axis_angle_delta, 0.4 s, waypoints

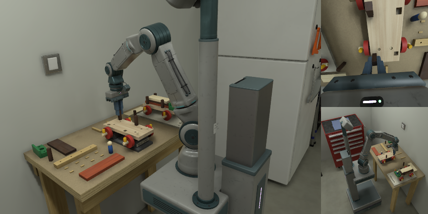R 519 -5 121, 0 0 -100, 0 100 0, 13. Base. Camera -415 743 575, 62 -71 -35, -76 -64 -5

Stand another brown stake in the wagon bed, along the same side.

position: 0.0 0.0 -0.5; rotation: 0.16 0.03 -0.99 0.8; gripper: 0.0
